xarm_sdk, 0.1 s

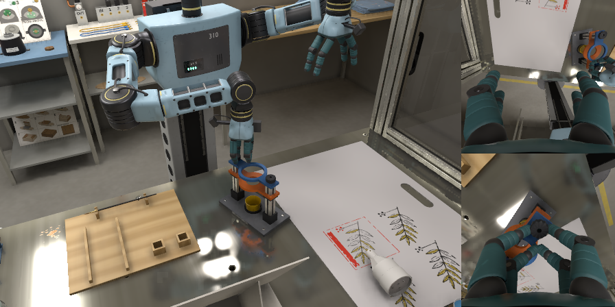R 442 -48 169, 0 0 -100, -77 64 0, 20, tips 18 -16 130, 19 20 131, -19 4 130, -19 -5 130. L 481 215 406, 0 0 -100, 0 -100 0, 112, tips 19 66 131, 19 -66 131, -19 -66 131, -19 66 131. Base. Camera 1202 -488 794, -73 38 -57, 49 87 -4
right.set_servo_cartesian([441.8, -47.9, 169.0, 180.0, 0.1, -129.9])
right.set_gripper_position(150)
right.move_thumb(18.3, -16.1, 129.7)
right.move_index(18.6, 19.8, 130.9)
right.move_middle(-18.6, 3.9, 130.0)
right.move_ring(-18.6, -5.1, 129.9)
left.set_servo_cartesian([481.2, 215.5, 406.3, 180.0, 0.1, 0.0])
left.set_gripper_position(850)
left.move_thumb(18.6, 66.1, 131.0)
left.move_index(18.6, -66.1, 131.0)
left.move_middle(-18.6, -66.1, 131.0)
left.move_ring(-18.6, 66.1, 131.0)
base.move(0.0, 0.0, 0.0)

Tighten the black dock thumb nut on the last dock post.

right.set_servo_cartesian([445.1, -51.3, 168.5, 180.0, 0.0, -142.9])
right.set_gripper_position(36)
right.move_thumb(18.8, 13.6, 112.9)
right.move_index(18.6, -25.3, 98.3)
right.move_middle(-18.6, -35.7, 93.0)
right.move_ring(-18.6, 34.1, 93.2)
left.set_servo_cartesian([481.3, 215.6, 406.2, 180.0, 0.2, 0.0])
base.move(0.1, 0.0, 0.0)
